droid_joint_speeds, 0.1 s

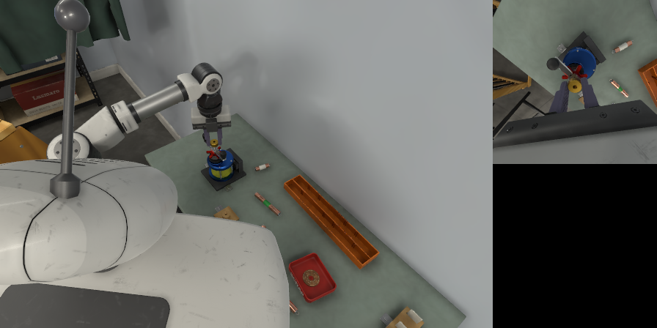R joints -56 113 77 103 65 97 -64, 701 -1 174, 1 1 -100, 22 -97 -1, 25. Torso joints 563. Camera 28 -186 826, 67 8 -74, 11 -99 -1

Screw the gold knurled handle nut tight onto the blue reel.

[0.00, 0.00, 0.02, 0.00, 0.01, -0.01, -0.02, 1.00, 0.000]
